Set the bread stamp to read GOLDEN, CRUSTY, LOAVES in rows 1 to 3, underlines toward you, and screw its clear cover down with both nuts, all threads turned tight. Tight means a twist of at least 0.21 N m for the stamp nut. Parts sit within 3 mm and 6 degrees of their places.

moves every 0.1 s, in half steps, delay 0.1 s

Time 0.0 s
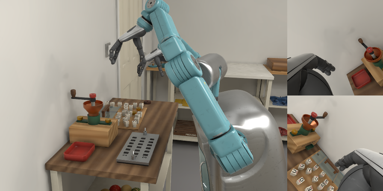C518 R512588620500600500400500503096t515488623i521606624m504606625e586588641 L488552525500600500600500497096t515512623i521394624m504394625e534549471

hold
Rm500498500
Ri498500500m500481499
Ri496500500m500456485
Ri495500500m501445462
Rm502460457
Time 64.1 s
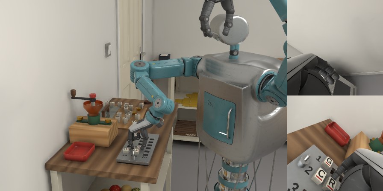C518 R496646531499600500402499522017t515525624i515569626m507545564e498578591 L551517445500600500588500547045t515483624i521423625m504423625e613527446

R500470500500496500500e499476504
R501458504500494500500m499500506e497470513
R506444521500484500500m499500506e493462536
R509434543500472500500m500499504e490454570
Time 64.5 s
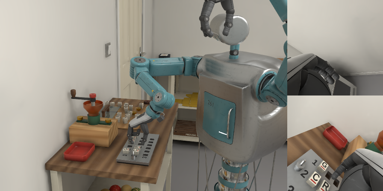C518 R497636534498600500401498513017t515525624i515569626m506544572e497572594 L551517445500600500588500547045t515483624i521423625m504423625e613527445

R505440573500466500500m500500503e493460602
R497456593500466498500e499468633
R485472603502466498500m500500501e513480651
R477482605502466500500e529492661
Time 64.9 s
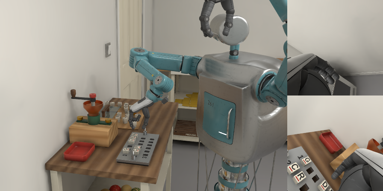C518 R496628551499600500400499491017t515525624i515569626m506544574e497565621 L551517445500600500588500547045t515483624i521423625m504423625e613527446

R473488606500466500500e551508665
R469492607500466498500e573518663
R465496605502466498500
R462498604502468500500
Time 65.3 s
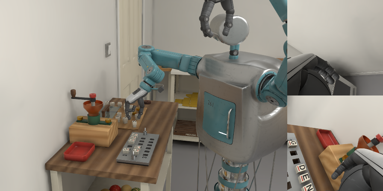C518 R489626575500600500407500463017t515525624i515569626m506543574e511568654 L551517446500600500588500547045t515483624i521423625m504423625e613527445

R463502606500474500500
R463504606500482500500
R467506607
R471510608
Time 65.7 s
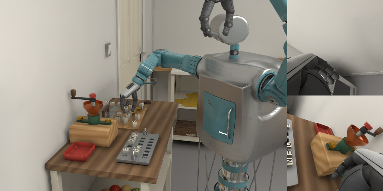C518 R482627598500600499411500454017t515525624i515569626m506543574e532576674 L551517445500600500588500547045t515483624i521423625m504423625e613527445

R477514607502500502500e588534541
R485518605
R498528597
R507538584
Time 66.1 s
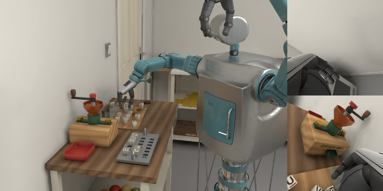C518 R479632619500600500411500454017t515525624i515569626m506543574e550582681 L551517445500600500588500547045t515483624i521423625m504423625e613527446

R510542557
R508538529e527510505
R504524511
hold
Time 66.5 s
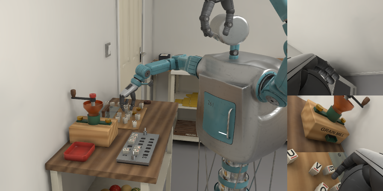C518 R481639625500600500411500453017t515525624i515569626m506543574e558584683 L551517445500600500588500547045t515483624i521423625m504423625e613527446

hold
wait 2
R500514498
R502528498
R502532498
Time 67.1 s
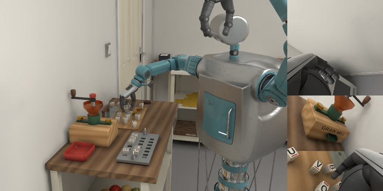C518 R481640625500600500412500453017t515525624i515569626m506543574e557584683 L551517445500600500588500547045t515483624i521423625m504423625e613527446

R500528500t500502500i500497500
R498518500t500504500i500495500
R500512500i500495500
Rt500504500i500494500
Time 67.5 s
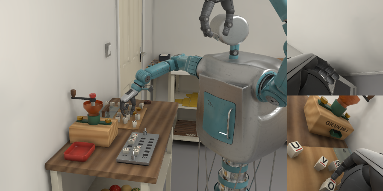C518 R481646625500600500411500453012t515528624i516566626m506543574e556584683 L551517445500600500588500547045t515483624i521423625m504423625e613527446

Rt500503500i500497500
Ri500496499
Rt501507498i501492497m500500498
Rt501512497i502487496m500500497
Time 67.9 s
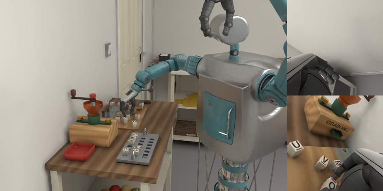C518 R481646625500600500411500453011t515528624i515563625m506544574e556584683 L551517445500600500588500547045t515483624i521423625m504423625e613527446

R500490500t501512496m500500497
R500468500t501513496i502487496m500500497
R500450498500496500500m500500497e506502501
R500442492500486500500m500500497e502500502
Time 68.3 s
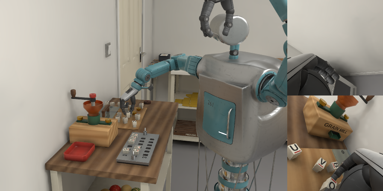C518 R481640625500600500412500453009t515529624i516563625m507544569e557584683 L551517445500600500588500547045t515483624i521423625m504423625e613527446

R500448480500474500500e489500498
R501462465500464498500m500500497
R500472453500462500500
R503482446500460500500m500500497
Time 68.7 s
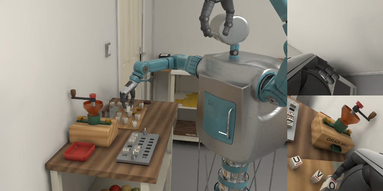C518 R481631618500600500425500434010t515529624i516563625m507544566e552582682 L551517445500600500588500547045t515483624i521423625m504423625e613527445

R505488444500460500500
R503492444500460500500m500501498
R503494444500460500500
R505494444498460498500
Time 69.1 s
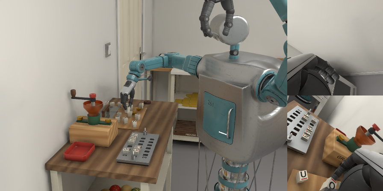C518 R482629606500600501448500415010t515529624i516563625m507545564e542579679 L551517445500600500588500547045t515483624i521423625m504423625e613527445

R503496444498462498500
R503496444500462500500
R502498442500460500500
R502498442500460500500
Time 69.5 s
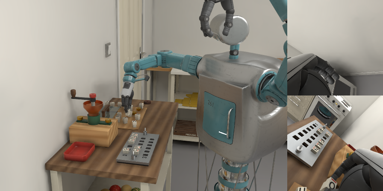C518 R483628592500600500478500402010t515529624i516563625m507545564e531576673 L551517445500600500588500547045t515483624i521423625m504423625e613527446

R503498444498460500500
R505498444498462500500
R505500444500462500500
R502500442500460500500e444480446
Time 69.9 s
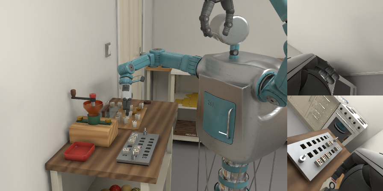C518 R483628582500600500503500400010t515529624i516563625m507545564e520572664 L551517446500600500588500547045t515483624i521423625m504423625e613527446

R502502442500460500500
R503500444500462502500
R503502444500462500500
R503502444500460500500
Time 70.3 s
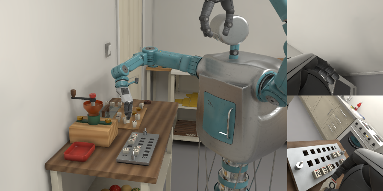C518 R484628568500600500535500406010t515529624i516563625m507545564e509570652 L551517446500600500588500547045t515483624i521423625m504423625e613527445

R502502442500460500500
R505504444500460500500
R505504444498460500500e466498425
R503504444498462500500
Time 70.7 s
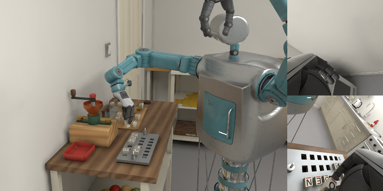C518 R485629556500600499561499421010t515529624i516563625m507545564e501570637 L551517446500600500588500547045t515483624i521423625m504423625e613527445

R502504442500462502500
R502508442500460502500
R503510444500460500500
R503512446500462500500
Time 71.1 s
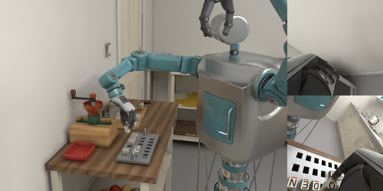C518 R485631544500600500581500441010t515529624i516563625m507545564e496571619 L551517445500600500588500547045t515483624i521423625m504423625e613527445

R503514446500462502500
R504518448500460502500e499508408
R503524456500460500500
R502530469500460500500
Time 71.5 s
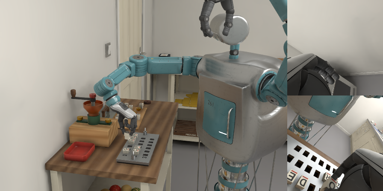C518 R486634535500600500593500464010t515529624i516563625m507545564e496574600 L551517445500600500588500547045t515483624i521423625m504423625e613527445

R501536484500468502500
R501540494500484502500
R500532498500494500500
R498516500
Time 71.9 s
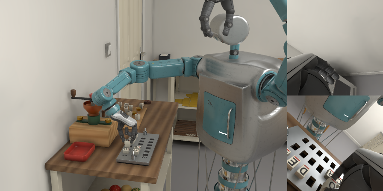C518 R486642533500600500598500479010t515529624i516563625m507545564e497579592 L551517446500600500588500547045t515483624i521423625m504423625e613527445

hold
R500500500
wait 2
R502502502
R503504504
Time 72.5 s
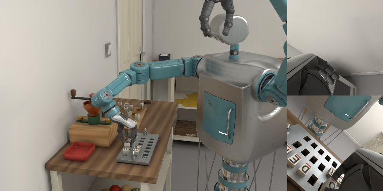C518 R486642533500600500598500479010t515529624i516563625m507545564e497580592 L551517445500600500588500547045t515483624i521423625m504423625e613527445

R502506502
R500506500
R500508500
R500510500
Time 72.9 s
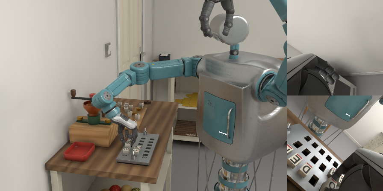C518 R486644533500600500598500479010t515529624i516563625m507545564e497580593 L551517445500600500588500547045t515483624i521423625m504423625e613527445

R500508500
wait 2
R500500500
hold
R500504500
R500512500
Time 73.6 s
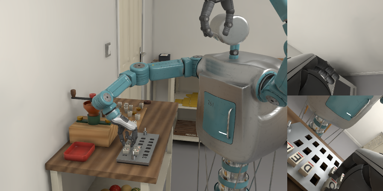C518 R486645533500600500598500479010t515529624i516563625m507545564e498581592 L551517445500600500588500547045t515483624i521423625m504423625e613527445

R500516500
R500512500
Rt501506499i501494499
R502502500500502500500t500500501i500500501
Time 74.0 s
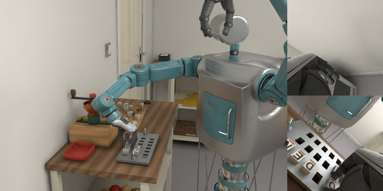C518 R486647533500600500598500479010t515529624i516563625m507545564e498583592 L551517445500600500588500547045t515483624i521423625m504423625e613527445

Rt500499500i500501500
R500502500500500500500t500499499i500502499
Rt500499499i500502499
R498498500t500498500i500503500
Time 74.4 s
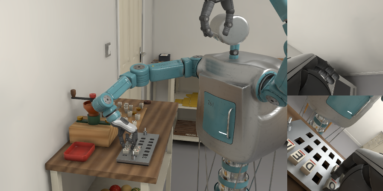C518 R486648533500600500598500478013t515527624i516565625m507545563e498583592 L551517445500600500588500547045t515483624i521423625m504423625e613527445

R498494500t500497500i500503500
R500488500t500499500i500503500
R500480500i500503500m500500501e496482503
R500470502500502500500m500499505
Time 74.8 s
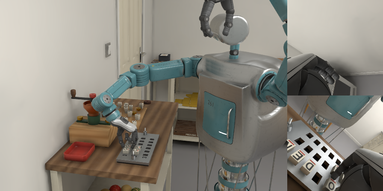C518 R486646533500600500598500478017t515525624i516568625m507545563e497581592 L551517445500600500588500547045t515483624i521423625m504423625e613527446

R499460515500512500500m500500506
R502456538500524500500t500499500m500500506
R505462562500532500500i499500500m500500505
R507472582500536500500m500499504e499474621
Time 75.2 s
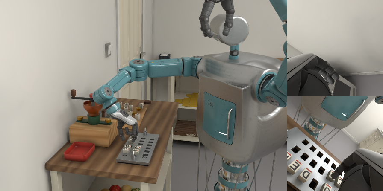C518 R487638539500600500594500467017t515525624i516570625m507544570e495575606 L551517445500600500588500547045t515483624i521423625m504423625e613527446

R507482593500536500500t500500501e510478627
R507488594500536498500m500500502e519486621
R507492594500536498500e528492615
R508494596500536498500
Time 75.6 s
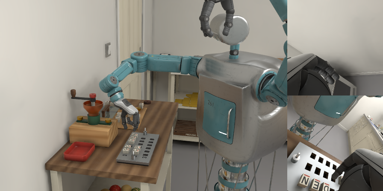C518 R488634558499600500582500443018t515524625i515570625m507543574e499572632 L551517445500600500588500547045t515483624i521423625m504423625e613527445

R508494596500536500500
R508498596502536500500
R505500595502536498500
R505502595500534498500
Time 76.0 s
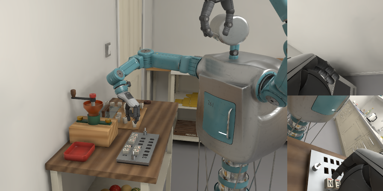C518 R490633581500600500562500421017t515525625i515570625m507544574e511573655 L551517445500600500588500547045t515483624i521423625m504423625e613527446

R506508589500534500500
R506514578500536500500
R504520560502536500500
R502524538502536500500
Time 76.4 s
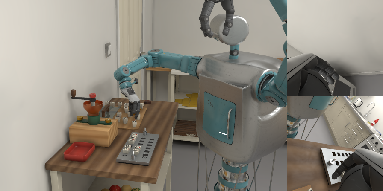C518 R491636597500600500539500408017t515525625i515570625m507544574e525576669 L551517446500600500588500547045t515483624i521423625m504423625e613527446

R502522518500528500500
hold
hold
hold
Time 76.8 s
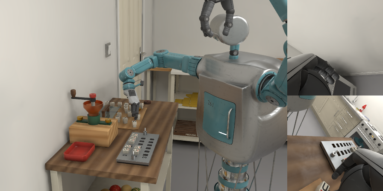C518 R491639599500600500527500404017t515525625i515570625m507544574e529576672 L551517445500600500588500547045t515483624i521423625m504423625e613527446

R498514500
R498526500
R500530500
R500526500t500504500i500498500
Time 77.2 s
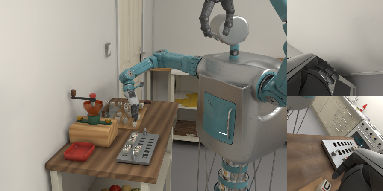C518 R491643599500600500528500404017t515525625i515570625m507544574e528577671 L551517445500600500588500547045t515483624i521423625m504423625e613527446

R500520500t500506500i500495500
R500512500t500506500
Rt500505500i500495500
R500502498t500501500i500499500
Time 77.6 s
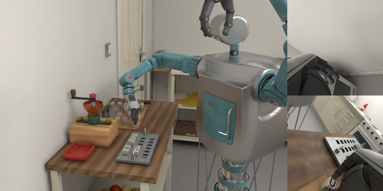C518 R491646600500600500528500404010t515530625i515566626m507544574e528577671 L551517445500600500588500547045t515483624i521423625m504423625e613527446

Rt500506498i501494498m499500499
Rt501511496i502489497m500500497
Rt501513496i502487497
R500490502i502488497m500500497
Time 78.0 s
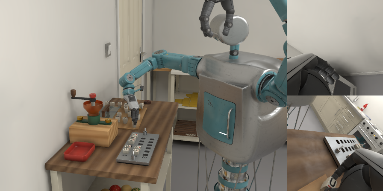C518 R491646599499600500528500404009t515531624i515565625m506544572e527577671 L551517445500600500588500547045t515483624i521423625m504423625e613527446

R500470502m500500497
R500454498500506500500m500500497
R496448493500514498500m500500497
R495454485500524498500
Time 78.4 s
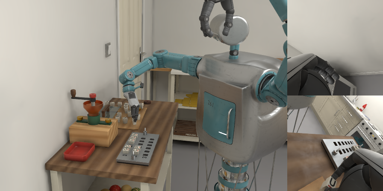C518 R491638599500600500523500403009t515531624i516565625m507544568e529576672 L551517445500600500588500547045t515483624i521423625m504423625e613527446

R492468473500532500500m500500497
R492480463500536500500
R493486457500538500500m500500497
R493490455500538500500
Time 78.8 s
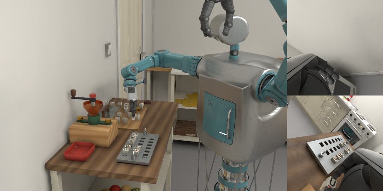C518 R489633593500600500502500400009t515531624i516565625m507544565e529576672 L551517445500600500588500547045t515483624i521423625m504423625e613527446

R495494456500538500500
R497496456500538500500t502513496m500501498
R499498455498540500500
R499498455498540500500e474492483
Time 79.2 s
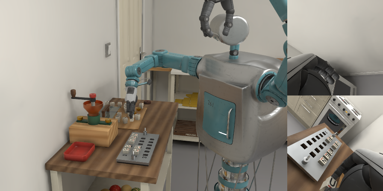C518 R488632584500600501474501403009t515531624i516565625m507545563e525575669 L551517445500600500588500547045t515483624i521423625m504423625e613527446

R501498455500538498500e471490477
R501498455500538500500e465488470
R503500456500540500500
R503500456498540500500
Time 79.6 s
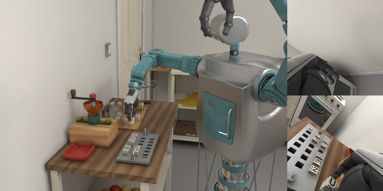C518 R488631573500600501445500416009t516531624i516565625m507545562e518573663 L551517445500600500588500547045t515483624i521423625m504423625e613527445

R505500454498540500500
R505500454500540500500
R507500456500538500500
R509502455500538500500
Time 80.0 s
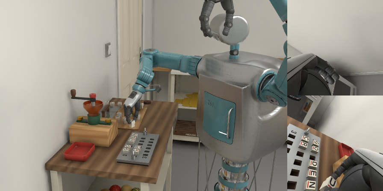C518 R489631565500600500426500432009t516531624i516565625m507545562e509572652 L551517445500600500588500547045t515483624i521423625m504423625e613527445

R509502455500538500500e456494423
R509504457500540500500e459492419
R509504457500540500500e463494420
R513504456500538500500
